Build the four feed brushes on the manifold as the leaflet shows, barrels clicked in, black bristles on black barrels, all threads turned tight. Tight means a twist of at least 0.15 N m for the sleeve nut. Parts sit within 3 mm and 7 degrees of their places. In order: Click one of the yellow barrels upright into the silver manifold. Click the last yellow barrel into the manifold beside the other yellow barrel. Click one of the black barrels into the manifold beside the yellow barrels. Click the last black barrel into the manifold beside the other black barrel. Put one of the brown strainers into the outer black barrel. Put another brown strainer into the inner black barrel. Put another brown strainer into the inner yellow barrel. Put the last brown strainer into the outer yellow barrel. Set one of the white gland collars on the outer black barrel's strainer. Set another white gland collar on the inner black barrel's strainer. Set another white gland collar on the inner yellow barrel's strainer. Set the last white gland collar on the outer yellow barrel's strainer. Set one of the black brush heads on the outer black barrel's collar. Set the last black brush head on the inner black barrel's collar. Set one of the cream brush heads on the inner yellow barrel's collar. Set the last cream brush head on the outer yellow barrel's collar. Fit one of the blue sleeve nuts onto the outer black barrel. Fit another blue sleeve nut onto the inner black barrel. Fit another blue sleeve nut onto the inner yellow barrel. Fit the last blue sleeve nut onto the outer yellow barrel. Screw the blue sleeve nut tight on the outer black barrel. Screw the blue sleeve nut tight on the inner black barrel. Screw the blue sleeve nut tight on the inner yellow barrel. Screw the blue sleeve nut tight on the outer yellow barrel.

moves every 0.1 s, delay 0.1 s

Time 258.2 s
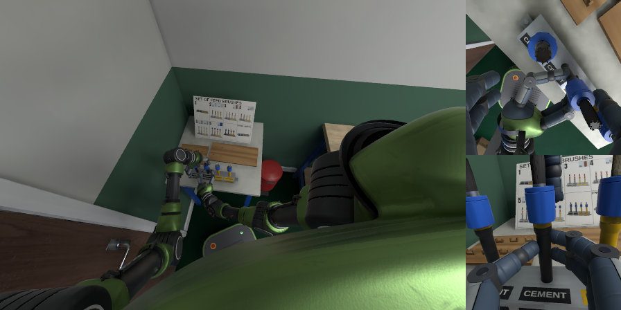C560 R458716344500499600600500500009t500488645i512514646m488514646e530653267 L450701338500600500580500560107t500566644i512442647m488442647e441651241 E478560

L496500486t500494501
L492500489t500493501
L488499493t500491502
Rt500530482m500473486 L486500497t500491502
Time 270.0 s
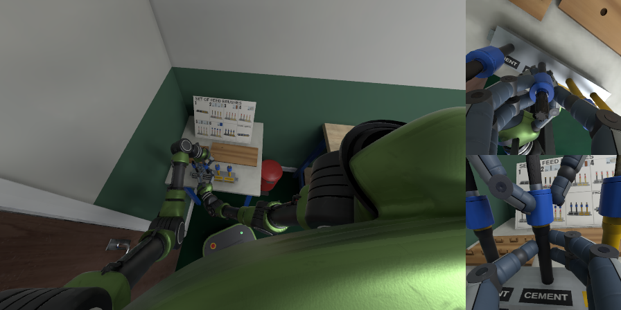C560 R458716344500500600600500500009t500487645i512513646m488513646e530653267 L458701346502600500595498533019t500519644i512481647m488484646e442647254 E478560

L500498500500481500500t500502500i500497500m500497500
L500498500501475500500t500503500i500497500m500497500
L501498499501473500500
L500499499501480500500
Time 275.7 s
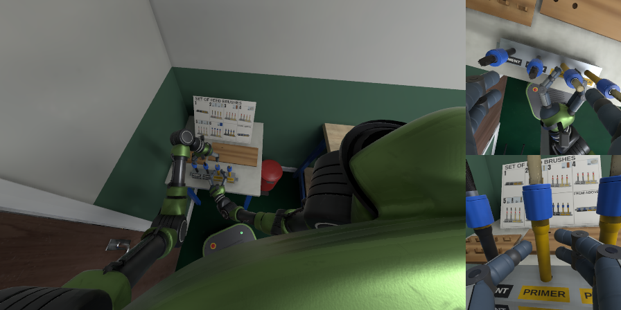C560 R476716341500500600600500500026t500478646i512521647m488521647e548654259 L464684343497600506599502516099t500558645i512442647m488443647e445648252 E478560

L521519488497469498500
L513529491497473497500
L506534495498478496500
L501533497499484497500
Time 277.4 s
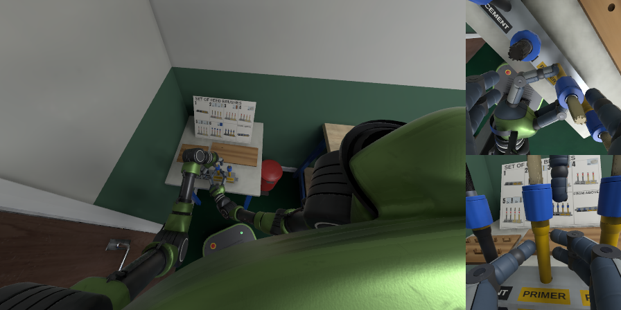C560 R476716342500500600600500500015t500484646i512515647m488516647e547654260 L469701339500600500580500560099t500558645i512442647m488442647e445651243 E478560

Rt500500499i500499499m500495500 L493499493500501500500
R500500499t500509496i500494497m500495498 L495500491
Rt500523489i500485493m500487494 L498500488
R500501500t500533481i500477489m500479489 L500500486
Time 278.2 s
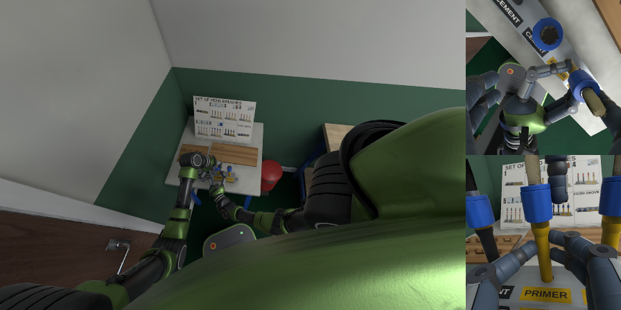C560 R475716342500500600600500500009t500486645i512512646m488512646e547654260 L467701333500600500581500559104t500564645i512442647m488442647e444652237 E478560

L486500494t500492502
L484500500
L484500504t500491501
L486499509t500491501
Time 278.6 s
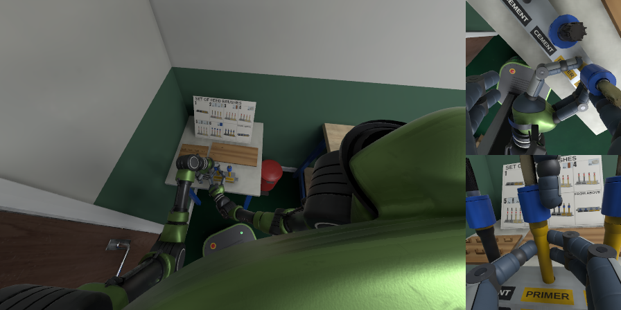C560 R475716342500500600600500500009t500486645i512511646m488513646e546654260 L464701331501600500581500558103t500562645i512442647m488442647e444653235 E478560

L487499514t500492501
L491499518
L497499517t500503500
L503499514t500506499
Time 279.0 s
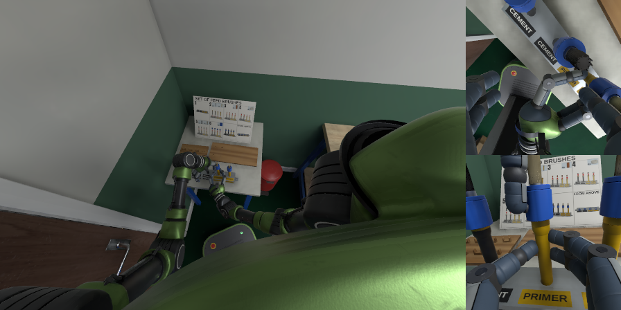C560 R476716342500500600600500500009t500487645i512513647m488513646e547654260 L460701335500600500581500558091t500550647i512442647m488442647e443652239 E478560

Rt500532481i500473486m500475487 L507499512t500508499
L511499508t500509499
L514499505t500510498
L516499500t500510498
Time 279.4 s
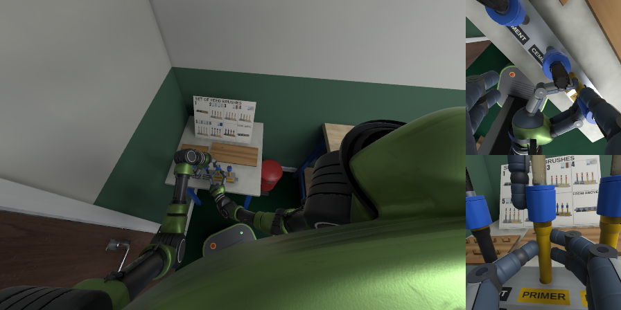C560 R476716342500500600600500500009t500488644i512514647m488513646e547654260 L462701339500600500580500560094t500554647i512442647m488442647e444651243 E478560

Rt500531482i500471485m500474487 L516499495t500509498
L514499490t500507499
L511499486t500503499
L507499484
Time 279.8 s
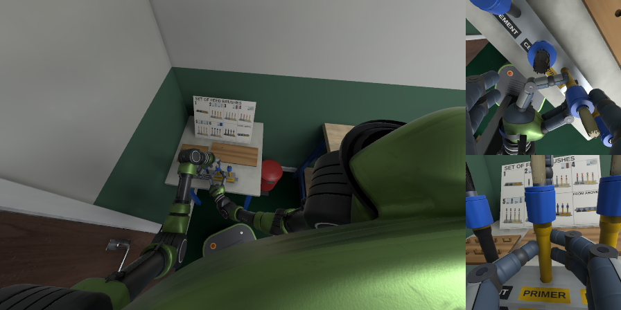C560 R475716342500500600600500500009t500487645i512514647m488513646e547654260 L466701338500600500580500560105t500565644i512442647m488442647e444651241 E478560

L502500484t500498500
L498500485t500496501
L494500488t500494502
L490500491t500493502
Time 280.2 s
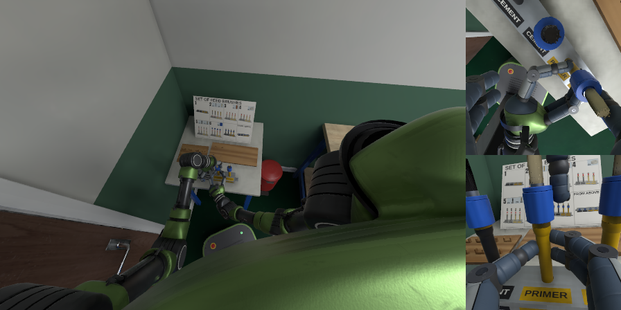C560 R475716342500500600600500500009t500487645i512513646m488513646e547654260 L467701333500600500580500559106t500566644i512442647m488442647e444652237 E478560

L487500494t500492502
L485500499t500491502
Ri500474486m500473485 L484500504t500489502
L485500509t500489502
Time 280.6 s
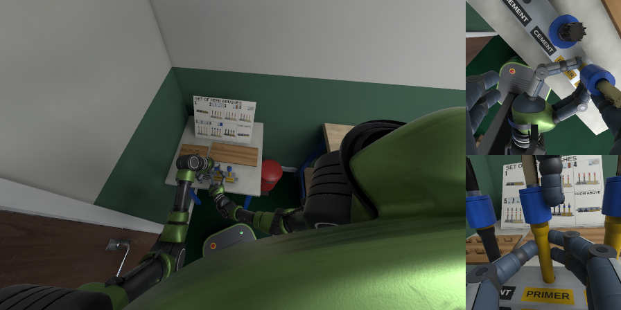C560 R475716342500500600600500500009t500486645i512512646m488513646e546654260 L464701331500600500581500558105t500564644i512442647m488442647e444653235 E478560

L487499514t500489502
L490499517
L497499518t500501500
L503500515t500504500
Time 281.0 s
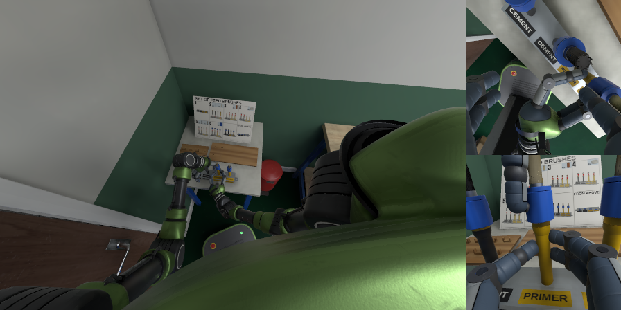C560 R476716342500500600600500500009t500487645i512513647m488513646e547654260 L460701335500600500581500558091t500550647i512442647m488442647e443652239 E478560

L507499512t500507499
L511499508t500509499
Rt500531482i500472485m500473486 L514499504t500510499
L516499499t500510498
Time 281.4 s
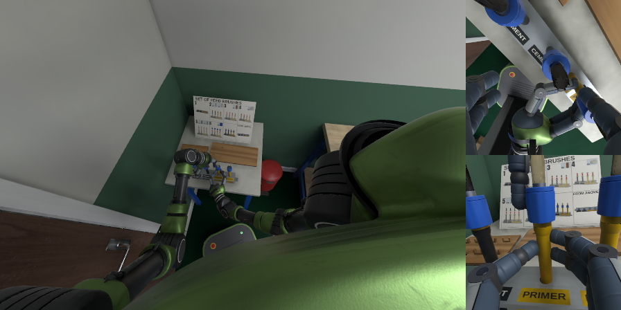C560 R476716342500500600600500500009t500487645i512514647m488513646e547654260 L462701339500600500580500560093t500553647i512442647m488442647e444651243 E478560

L516499494t500509498
L513499492t500508498
Lt500504499
L504499496
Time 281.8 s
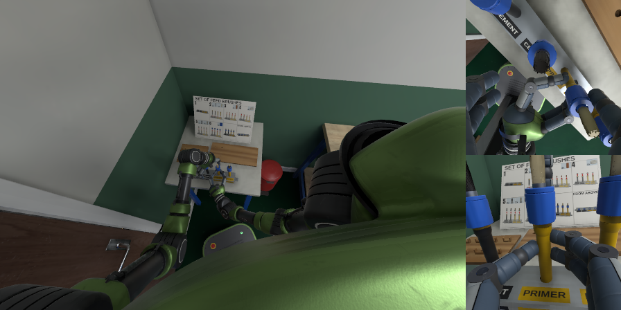C560 R475716342500500600600500500009t500487645i512514647m488513646e547654260 L466701338500600500580500560105t500564644i512442647m488442647e444651241 E478560

Lt500498501
Lt500497501
Lt500496501
L500500498t500496501
L502500494t500495501
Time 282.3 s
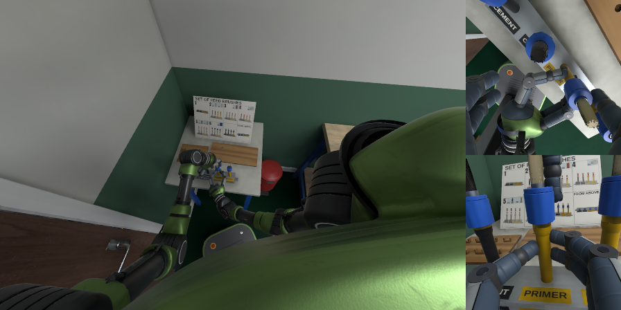C560 R475716342500500600600500500009t500487645i512513646m488513646e547654260 L467701338500600500580500559103t500563645i512442647m488442647e445651241 E478560

R500501500 L503500490
L502500486t500495501
L499500484t500494501
L495500485
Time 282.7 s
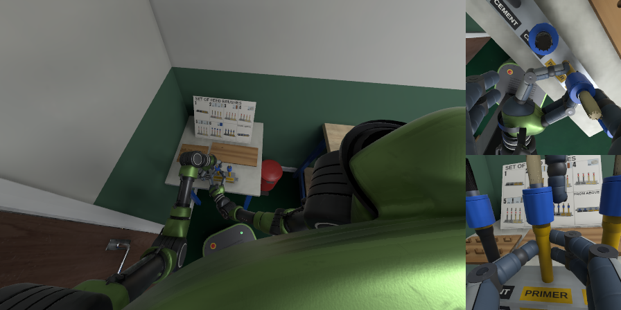C560 R475716342500500600600500500009t500487645i512513646m488513646e547654260 L468701334500600500580500559103t500562645i512442647m488442647e444652238 E478560

R501501500 L492500488t500493501
L488500492t500493501
L486500496t500492501
L484500501
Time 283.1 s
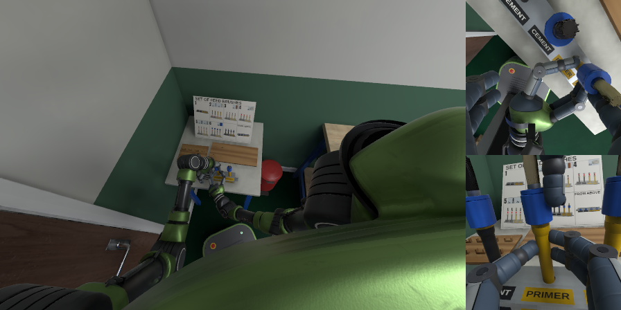C560 R474716342500500600600500500009t500487645i512512646m488513646e546654260 L465701331500600500581500559101t500560645i512442647m488442647e444653235 E478560

L484500506t500493501
L487499511
L490499515t500499500
L495499516t500504500
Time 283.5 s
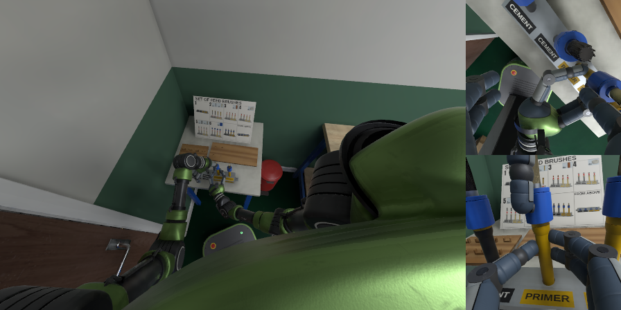C560 R475716343500500600600500500009t500487645i512513647m488513646e547654260 L461701334500600500581500558091t500550646i512442647m488442647e443652238 E478560

L500499515t500507500
Rt500530483i500472485m500472485 L505499513t500509499
R499501497 L509499511t500510499
L512499507t500512498
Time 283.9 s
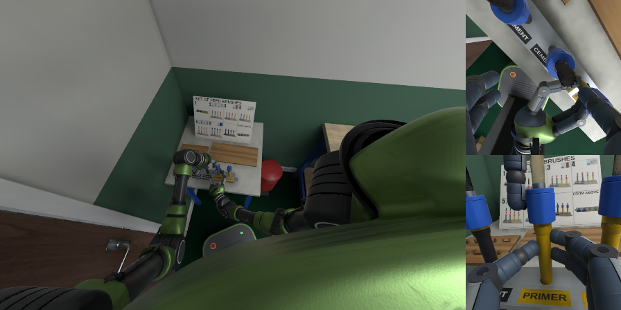C560 R476716342500500600600500500009t500488645i512514647m488513646e547654260 L461701338500600500580500559092t500552647i512442647m488442647e443651242 E478560

L515499503t500512498
L516500497t500511498
L515500492t500509498
L512500488t500504499
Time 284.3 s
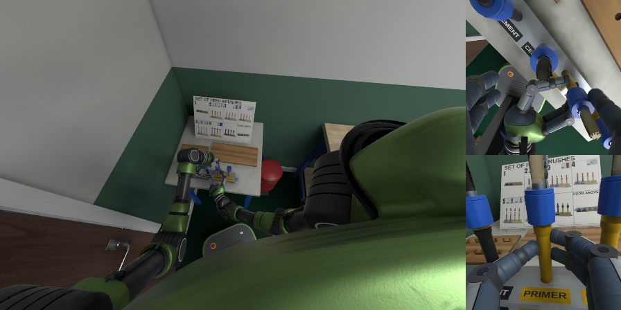C560 R475716342500500600600500500009t500487645i512513646m488513646e546654260 L465701339500600500580500560105t500565645i512442647m488442647e444651242 E478560

L509499486
L505499485t500498500
L501500485t500495501
L496500486t500493501
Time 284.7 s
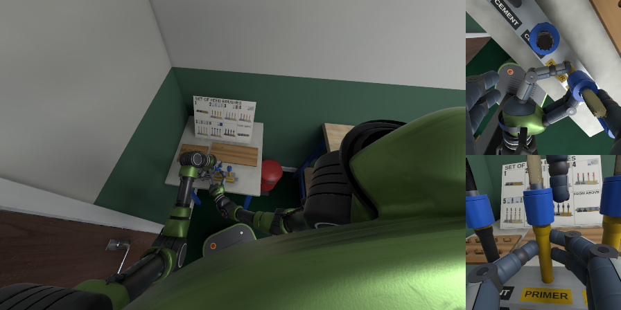C560 R475716342500500600600500500009t500487645i512513646m488513646e546654260 L467701334500600500581500559105t500565644i512442647m488442647e444652238 E478560

L492500488t500493502
L489500492t500493502
L485499496t500493502
L478499501
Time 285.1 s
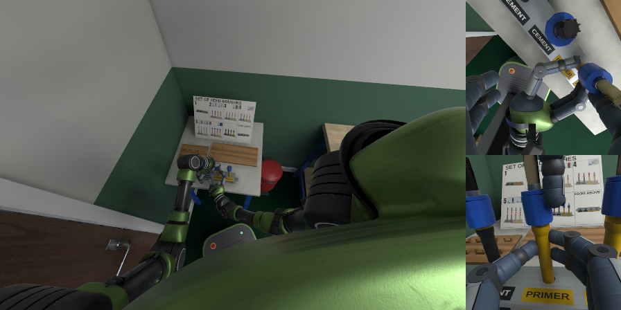C560 R475716342500500600600500500009t500487645i512512646m488513646e546654260 L465701331500600500581500559101t500561645i512442647m488442647e444653235 E478560

L472500506t500494501
L477500518
L487499530t500496500
L507499530t500501499
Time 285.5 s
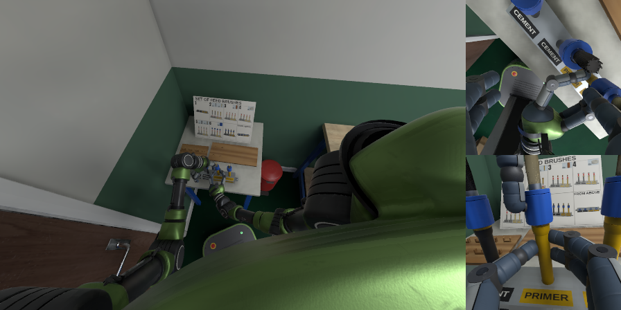C560 R475716343500500600600500500009t500487645i512512646m488513646e547654260 L458701336500600500581500559095t500554646i512442647m488442647e443652240 E478560

L522499524t500503499
L532499509t500504499
L534499496t500504500
L525499492t500503500
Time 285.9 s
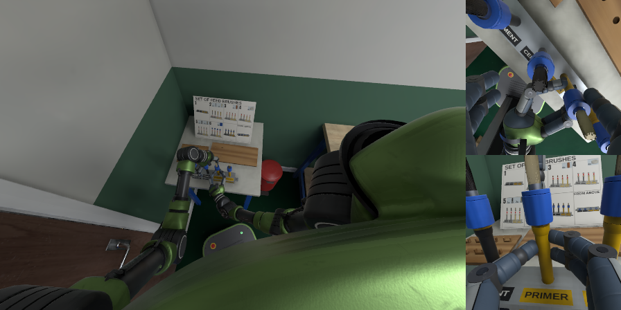C560 R475716342500500600600500500009t500487645i512512646m488513646e547654260 L466701341500600500581500559098t500558645i512442647m488442647e445650244 E478560

hold
hold
hold
hold
L502500500t500492500i500508500m500508500
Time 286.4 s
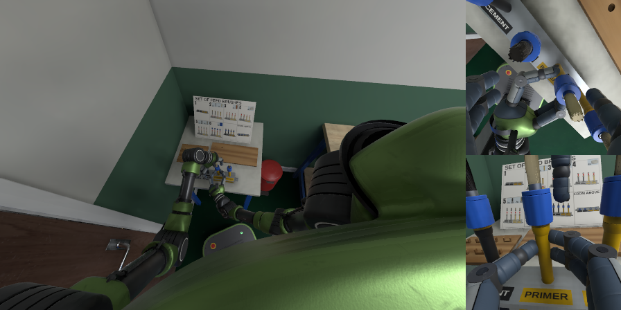C560 R475716342500500600600500500009t500487645i512512646m488513646e547654260 L470701340500600500581500559100t500559646i512442647m488442647e445651244 E478560

L503499501t500488500i500512500m500512500
L504499502t500488500i500512500m500512500
L504499502t500488500i500512500m500512500
L504499503t500488500i500512500m500512500
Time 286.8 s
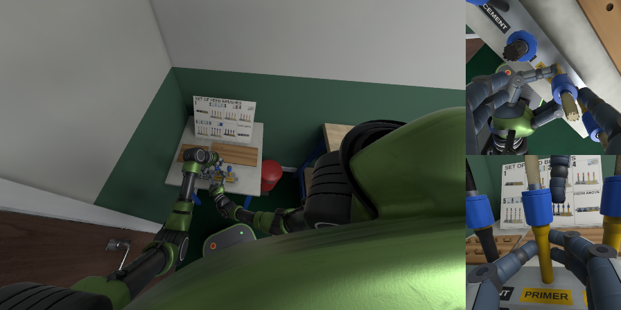C560 R475716342500500600600500500009t500487645i512512646m488513646e546654260 L471701340500600500580500559073t500546646i512455647m488455647e446650244 E478560

L504499503501500499500t500488500i500512500m500512500
L504500503t500501500i500512500m500512500
Ri500473486m500472484 L504500502i500512500m500512500
L504499502t500496499i500502499m500502499
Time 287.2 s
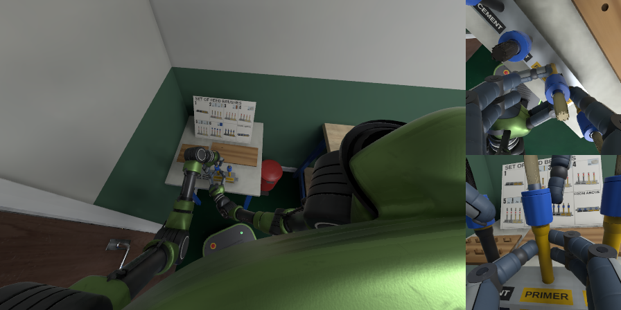C560 R475716342500500600600500500009t500487645i512512646m488513646e546654260 L472701342501600501580499559054t500541646i512470647m488470647e446650245 E478560

L504499501t500481497i500507498m500507498
L504499501t500498500i500504500m500504500
L504500501t500496501
L503500501t500498501i500500501m500500501
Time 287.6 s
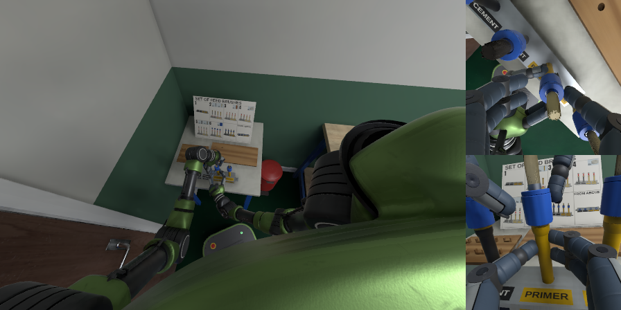C560 R475716342500500600600500500009t500487645i512512646m488513646e546654260 L473701342501600501580499559042t500534645i512475646m488475646e446650246 E478560

L503499502t500482495i500510497m500510497
L503499502500500499500t500497500i500502500m500502500
Lt500499500
L502499501t500489497i500507498m500507498
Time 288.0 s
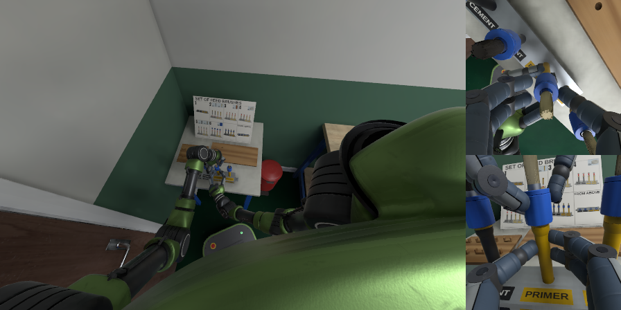C560 R475716342500500600600500500009t500487645i512512646m488513646e546654260 L474701343501600500581499559031t500526645i512478646m488478646e447650247 E478560

L502499501501499500500t500476491i500518494m500518494
L502499501501495500500
L502499501501489500500t500505503i500493502m500491503
L502499501501484499500t500507503i500492502m500489503
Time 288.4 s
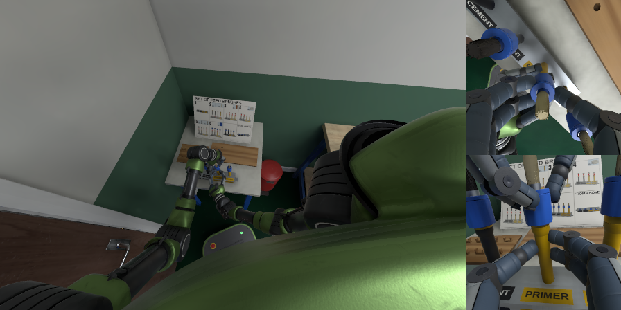C560 R475716342500500600600500500009t500487645i512512646m488513646e547654260 L475701344501600501578498563020t500520643i512482645m488484645e447650247 E478560

L502499501501481499500t500508503i500491502m500489503
L501500500500480499500t500503501i500496501m500495501
L501500500500482500500i500500501m500500499
L500500499500488500500t500498500i500502500m500502500
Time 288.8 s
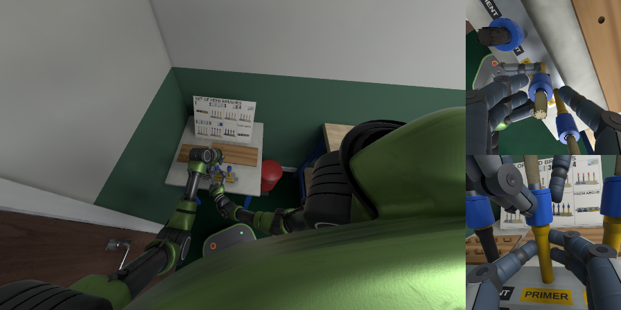C560 R475716342500500600600500500009t500487645i512512646m488513646e546654260 L475701344502600502562498578034t500526646i512475647m488475647e447650245 E478560

L500499499m500502500
L500499499
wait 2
Lt500494500i500505500m500505500
hold
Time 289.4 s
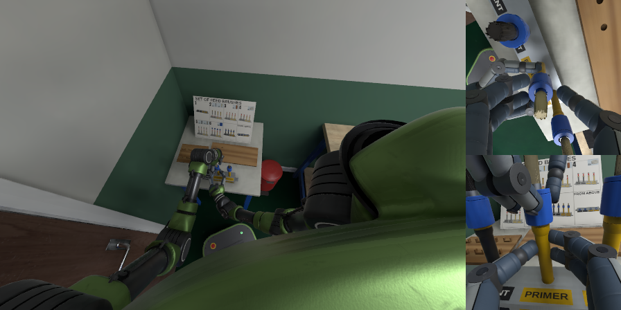C560 R475716342500500600600500500009t500487645i512512646m488513646e546654260 L475701344502600502558498581030t500524646i512476647m488477647e447650244 E478560

L500500499500501500500t500494500i500505500m500506500
Lt500493500i500501500m500506500
L500500499500502500500t500498499i500502499m500502499
L500500499500503500500t500490496i500509497m500507497
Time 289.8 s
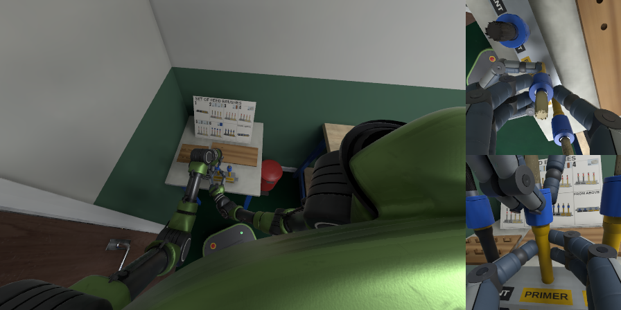C560 R475716342500500600600500500009t500487645i512512646m488513646e546654260 L475701344502600502559498581021t500518647i512479647m488481648e447650245 E478560

L500500499500510500500t500483492i500515495m500513495
L500500499501519500500m500513495
L500500499501531500500
L500501499500541500500t500482492i500516495m500514495
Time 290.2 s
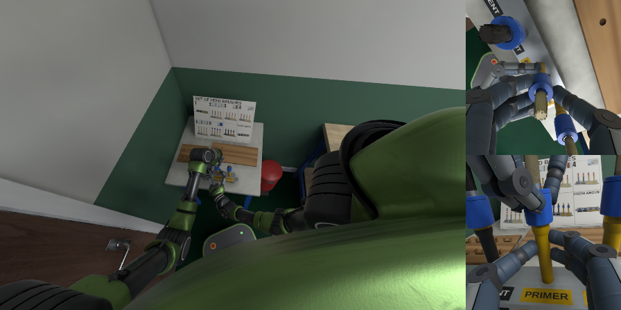C560 R475716342500500600600500500009t500487645i512512646m488513646e546654260 L475701344502600502569498572018t500517645i512481646m488482646e447650246 E478560

L500500499500547500500t500480491i500518494m500516494
L500500499500550499500t500478489i500519492m500518493
L500500499500551499500
L500500499500550499500
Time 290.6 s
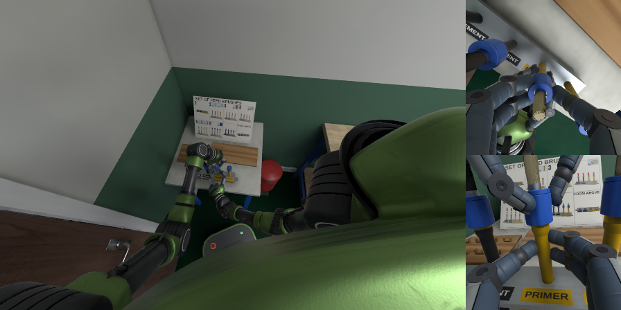C560 R475716342500500600600500500009t500486645i512512646m488513646e546654260 L475701344502600500596498529017t500516645i512481646m488483646e447647254 E478560

L500500499500546499500t500479490i500519493
L500500499500538499500
Rt500533481i500475487 L500499500500526499500
hold
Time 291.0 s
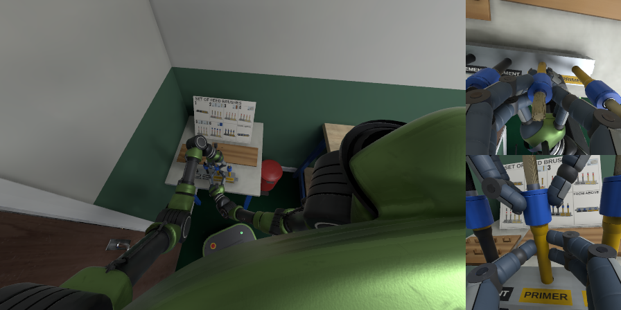C560 R475716342501500600600500499009t500485646i512511645m488511644e546654260 L475701344502600499598498481017t500516645i512480646m488483646e447643262 E478560

Ri500477489m500475487 L501500500500506500500
hold
hold
hold
